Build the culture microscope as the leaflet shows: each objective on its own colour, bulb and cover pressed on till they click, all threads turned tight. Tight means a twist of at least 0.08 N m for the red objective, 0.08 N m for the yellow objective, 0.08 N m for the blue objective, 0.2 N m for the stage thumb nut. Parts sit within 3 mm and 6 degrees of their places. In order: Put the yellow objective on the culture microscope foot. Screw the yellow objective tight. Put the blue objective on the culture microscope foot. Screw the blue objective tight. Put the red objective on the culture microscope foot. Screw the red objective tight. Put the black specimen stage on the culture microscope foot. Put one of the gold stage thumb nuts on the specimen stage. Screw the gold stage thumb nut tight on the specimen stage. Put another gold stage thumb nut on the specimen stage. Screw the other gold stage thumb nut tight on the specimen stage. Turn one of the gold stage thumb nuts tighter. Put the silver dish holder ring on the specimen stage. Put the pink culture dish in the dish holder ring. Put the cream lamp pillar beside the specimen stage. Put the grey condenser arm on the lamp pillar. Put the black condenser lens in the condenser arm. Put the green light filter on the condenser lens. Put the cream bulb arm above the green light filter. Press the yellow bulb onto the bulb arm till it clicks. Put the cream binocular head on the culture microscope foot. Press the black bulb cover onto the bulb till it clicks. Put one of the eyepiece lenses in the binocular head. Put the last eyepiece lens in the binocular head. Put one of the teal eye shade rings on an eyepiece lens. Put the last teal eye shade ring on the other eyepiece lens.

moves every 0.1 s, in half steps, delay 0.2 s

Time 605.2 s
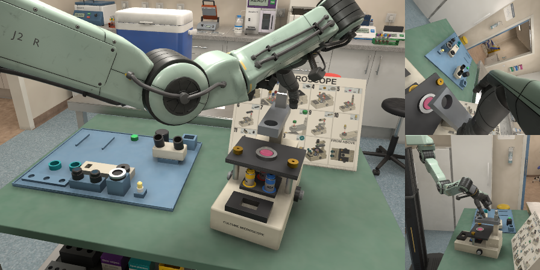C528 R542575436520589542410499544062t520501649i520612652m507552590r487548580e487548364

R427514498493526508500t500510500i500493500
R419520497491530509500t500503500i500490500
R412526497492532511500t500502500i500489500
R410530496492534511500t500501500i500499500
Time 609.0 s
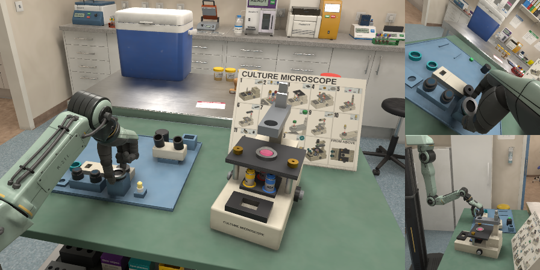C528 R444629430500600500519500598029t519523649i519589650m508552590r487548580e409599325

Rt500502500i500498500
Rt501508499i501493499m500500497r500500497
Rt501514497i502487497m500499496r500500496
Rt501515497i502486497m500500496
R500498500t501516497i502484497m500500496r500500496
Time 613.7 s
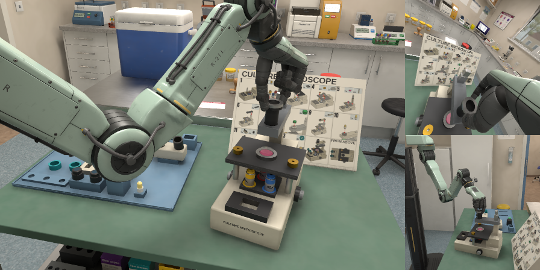C528 R543572424502600504581496559024t520526649i520585650m509554576r487552567e466571363

R500510500
R500510500
R500510500
R500510500
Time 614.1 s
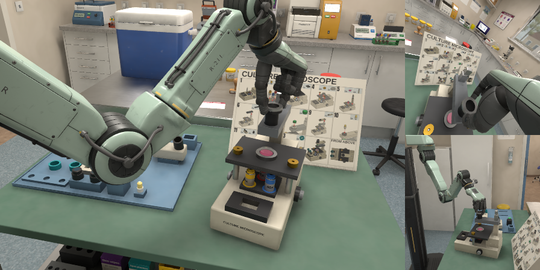C528 R543575424502600504581496559024t520526649i520585650m509554576r487552567e466572362

R500510500
R500510500
R500510500
R498510501
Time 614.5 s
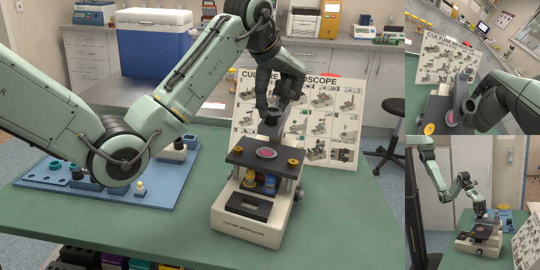C528 R543577424502600503581496559024t520526649i520585650m509554576r487552567e465573362

R498510501
R500510500
R500510500
R500510500
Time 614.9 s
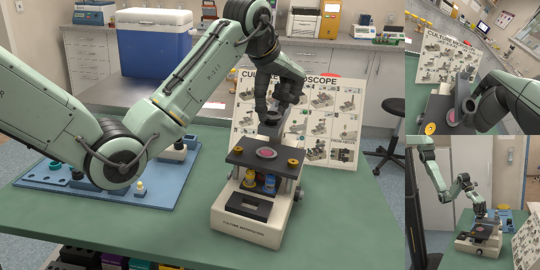C528 R543580424502600503581496559024t520526649i520585650m509554576r487552567e464574361

R500510500
R500506500
hold
hold
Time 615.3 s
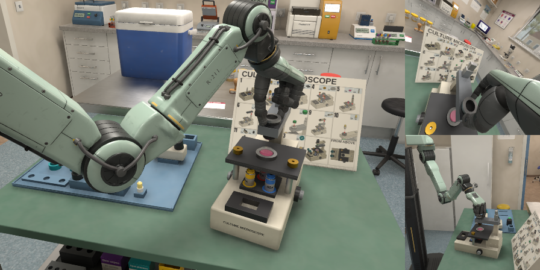C528 R543582424502600504581496559024t520526649i520585650m509554576r487552567e463575361

Rt501508499i501493499
Rt500499500i500499500
Ri500501500
hold
Rt500500499i500501500
Rt500499500i500501500
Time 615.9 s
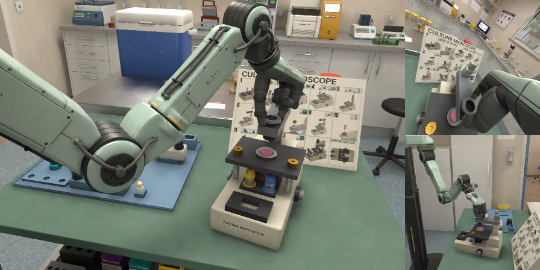C528 R543582424502600504581496559027t519524649i519586650m509554576r487552567e463575361

Rt500495500i500505500m500500501r500500501
Rt500494500i500506500m500499506r500498505
Rt500497500m500498509r500499506
Rm499498509r500499506
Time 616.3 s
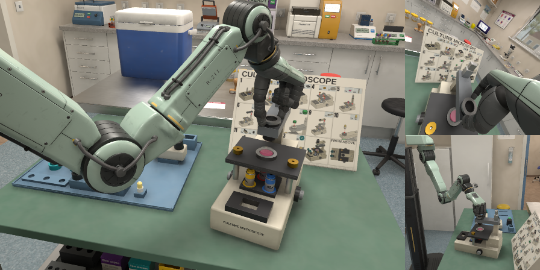C528 R543582424502600504581496559030t519522649i519588650m509554576r487552568e463575361

R500490500i500501500m499500507r500499506
R497470499r500498505
R481466512m500501503r500498504
R453480536r500499502
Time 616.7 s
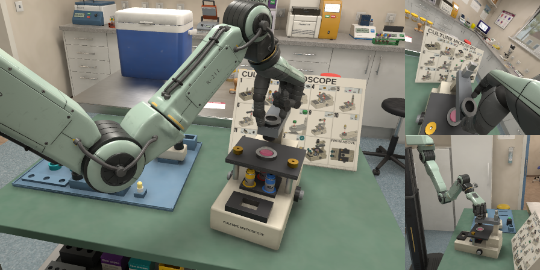C528 R543581425502600504581496559034t519519649i519593650m508551587r487550575e463575361

R430502555
R420518563498498501500
R417528565
R419530565
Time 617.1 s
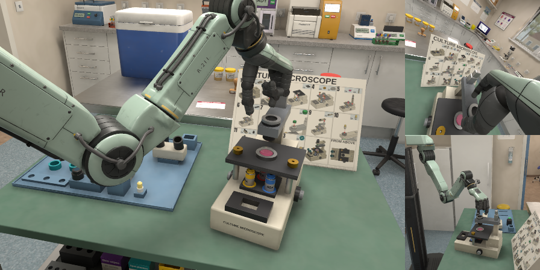C528 R535577431502600504581496559035t519519649i519593650m508552589r487548579e460575365

R421532564498498501500
R418532564
R418536564
R420536563
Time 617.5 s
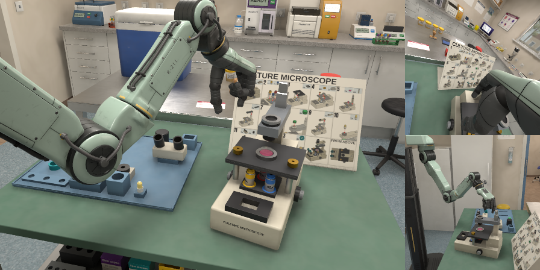C528 R517583445502600502580497560035t519519649i519593650m508552589r487548579e449578370

R420536563500498500500
R422540562
R423542564t500503500i500497500
R423542564500498500500t500505500i500495500
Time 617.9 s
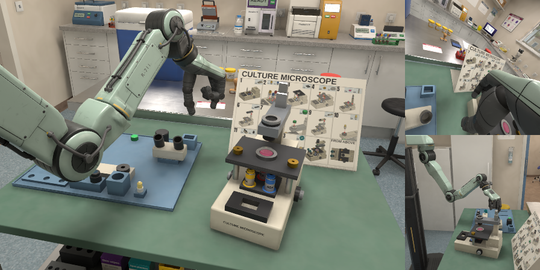C528 R499591459502600502579498561035t519519649i519593650m508552589r487548579e439580374

R422540562i500495500
R422542562501498502500t500504500i500495500
R422544562t500504500
R424546561i500496500
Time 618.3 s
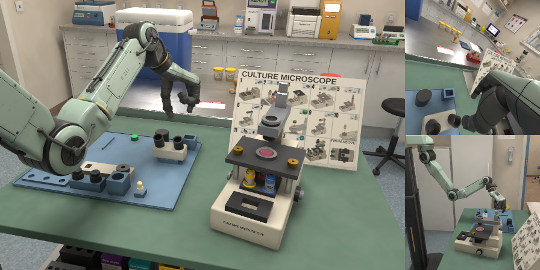C528 R482601473502600501579498562029t519523649i520589650m508552589r487548579e431580378

R423548559500498500500t500499500i500499500
R425548560t500501500i500498500
R425548560i499500500
R425548560501500502500t500501500
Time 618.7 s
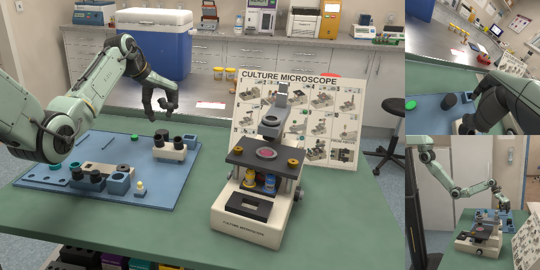C528 R465611487501600501578499562024t520526649i520585650m508552589r487548579e423578384

R428548556
R433546553500498500500
R446538542
R461526530
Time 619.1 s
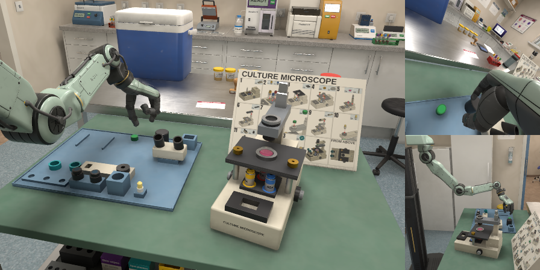C528 R448622500500600500578500562023t520526649i519586650m508552589r487548579e417572392

R480514517
R492504506501500502500
hold
hold
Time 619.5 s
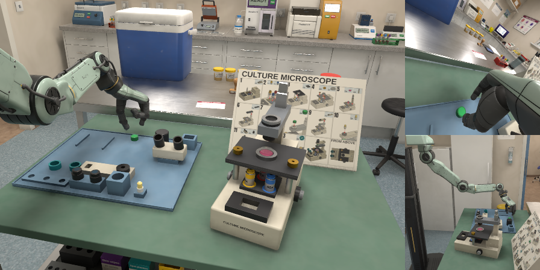C528 R439628507501600500578500563024t520526649i519586650m508552589r487548579e413566399

hold
hold
hold
hold
R502514499
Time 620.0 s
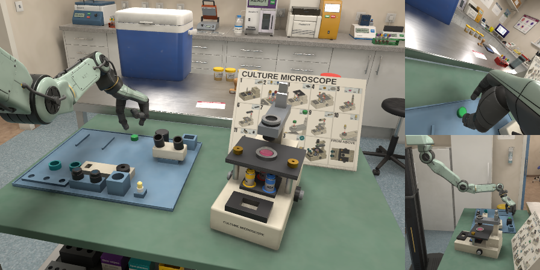C528 R439628507500600500578500563024t520526649i519586650m508552589r487548579e413566399

R501526497
R499530498500498500500
R499530498
R499528498
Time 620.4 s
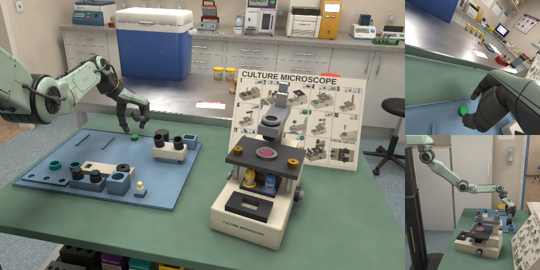C528 R439632507500600500577500563024t520526649i519586650m508552589r487548579e413566399

R500526500t500501500i500498500
R500522500t500505500i501494500
R500518500
Rt500504500i501494500
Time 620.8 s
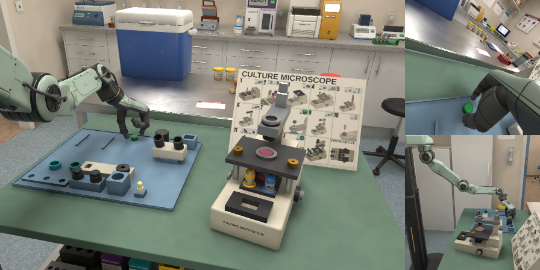C528 R439638507500600500577500564023t520527649i520585650m508552589r487548579e413565399

R500502500t500504500i501495500
R499500498i500495500
Rt500504500i500495500
Rt500502499i500497499
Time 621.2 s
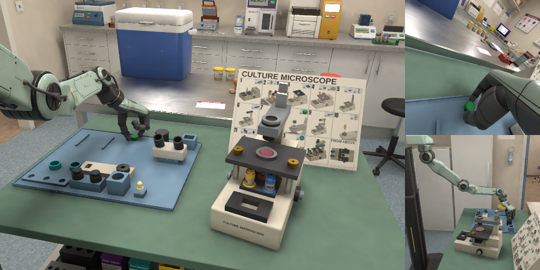C528 R439640507500600500577500564013t520533649i521578650m508552589r487548579e413564400

Rt500505499i501494498m500500498r500500499
Rt500509498i501491497m500500496r500500496
Rt500510498
R500496500t500511498i501490498m500500496r500500496
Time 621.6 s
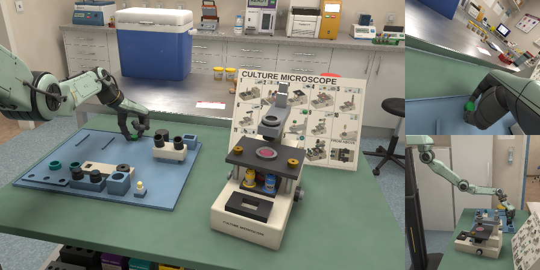C528 R439640507500600500577500564012t520533649i521576650m508553588r487548579e413565400

R502482499m500500496r500500497
R505464497t501510497m500500496r500500497
R516446487m500500496r500501497
R530436475
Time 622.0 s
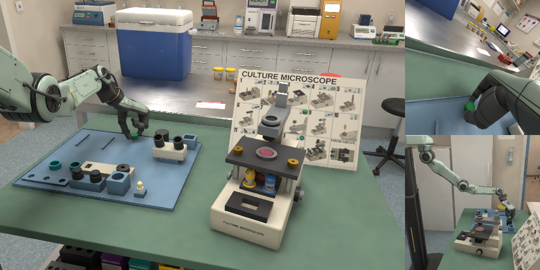C528 R439637507500600500577500564011t519534649i521576650m508553583r487548574e413565399

R547438461500502500500t501510498i502490497m500500496r500501497
R564442450
R572448444m500501497r500501497
R576454442500500500500
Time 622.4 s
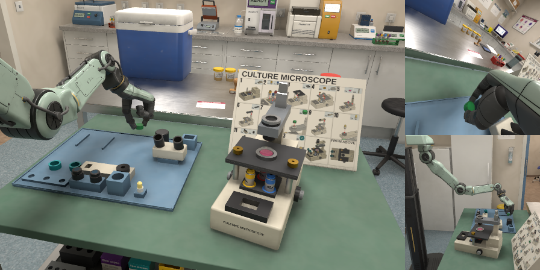C528 R447624500500600501578499563011t519534648i521575650m508553578r487550570e416571393

R577456441
R576456439500502500500r500501499
R577456441
R577458441499502498500
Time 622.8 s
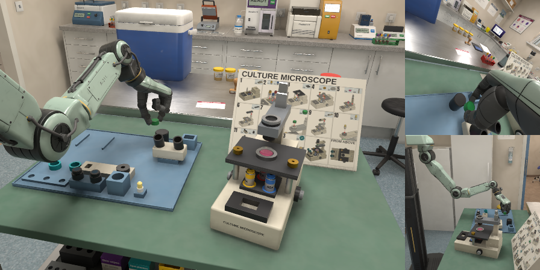C528 R465612486500600502578499563012t519534648i521575650m508554576r487551567e424579382

R576458439
R576456439
R577454441500502500500
R577456441
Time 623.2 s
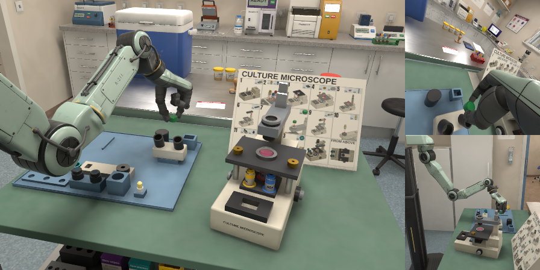C528 R482603472501600502578498562012t519534648i521575650m508554576r487551567e431581376

R575458440
R575456440
R576456442501502497500
R576456442
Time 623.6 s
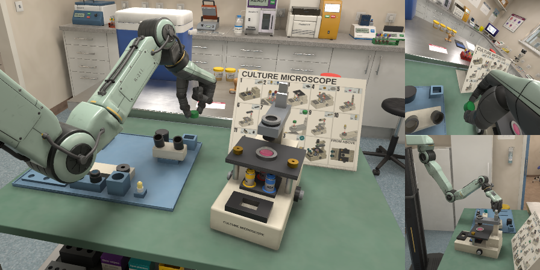C528 R497594461501600502579498562012t519534648i521575650m508554576r487551567e437581374

R575456440
R576456439500502500500
R577456441
R576456442
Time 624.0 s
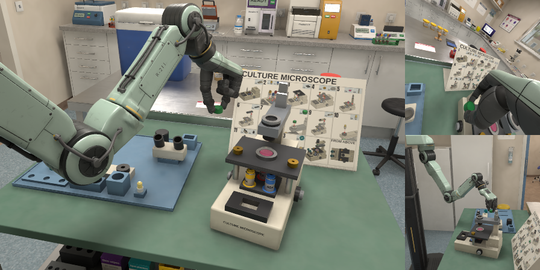C528 R514585448502600503579497561012t519534648i521575650m508554576r487551567e446579371

R575458440t502510498m500500499
R576458439500502500500
R574472443
R567490447501502497500
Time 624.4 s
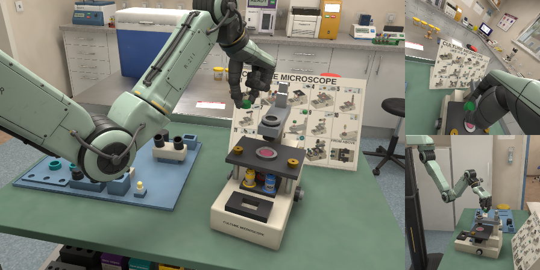C528 R533574433502600504580497560012t520534649i521575650m508554576r487551567e460574367

R547510464
R523522483
R504520495
R500508500
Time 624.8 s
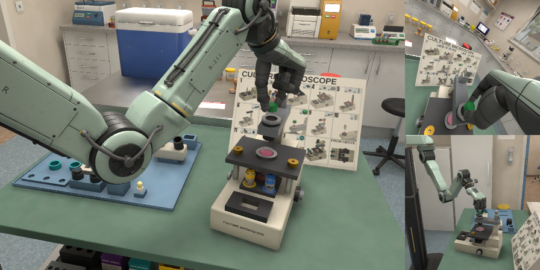C528 R543574425502600504580496560012t520534649i521575650m508554575r487551567e465572363

hold
hold
hold
hold
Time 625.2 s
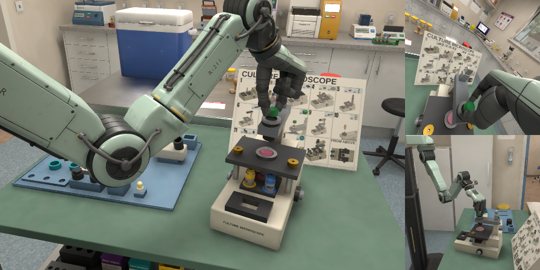C528 R543576425503600504580495559012t520534649i521575650m508554575r487551567e465573362

hold
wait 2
R500504500
R498508501499500503500
R496510500
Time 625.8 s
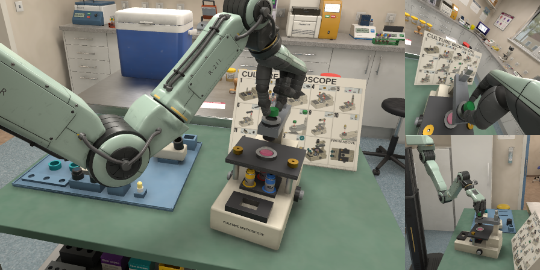C528 R544576425503600504580495559012t520534649i521575650m508554575r487551567e465573362

R498508501
R498510501
R500510500
R500506500
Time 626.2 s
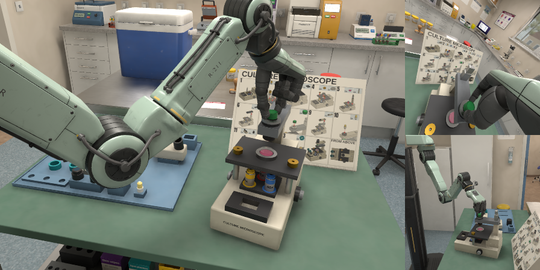C528 R543578425502600504580497559012t520534649i521575650m508554575r487551567e464573362

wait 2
Rt501506499i501494499
Rt500501500i500499500
Rt500499500i500501500
R500504500
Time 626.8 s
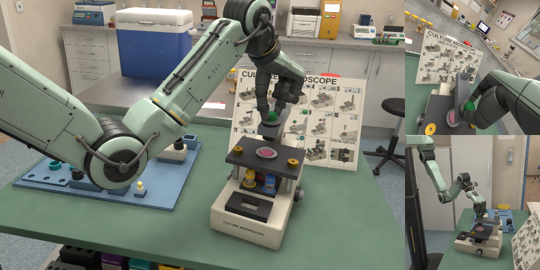C528 R543579425502600504580496559012t520533649i521575650m508554575r487551567e464574361

Rt500499500i500501500
hold
Rt500496500i499505500
R500500500t500494499i499509499m500499506r500498505
